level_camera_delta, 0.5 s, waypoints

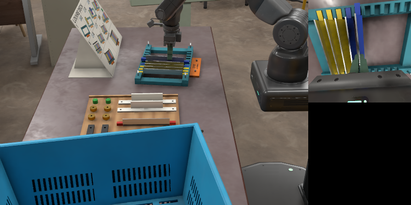R 48 890 1815, -4 100 1, 13 0 99, 2. Base. Camera 951, -1 53 85, 100 2 0

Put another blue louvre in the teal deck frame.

R502513500499501496498 B499500500
